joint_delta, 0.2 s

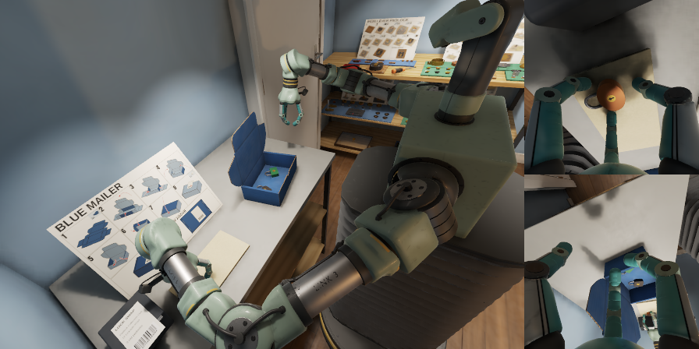R joints 82 39 -59 89 137 -134 -32, 553 -224 170, 6 18 -98, -65 76 10, 55, tips 0 -70 147, 28 12 145, 1 5 142. L joints 60 61 -53 82 116 -122 -112, 500 478 25, 0 0 -100, 98 18 0, 67, tips 0 42 146, 36 -21 146, -36 -21 146. Torso joints 339. Base. Camera 94 582 677, 48 -59 -65, -84 -53 -13

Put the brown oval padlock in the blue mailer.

R500500500500500500500499t500500500i500500500m500500500 L500500500500500500500492t500495500i496502500m504503500 B500500500
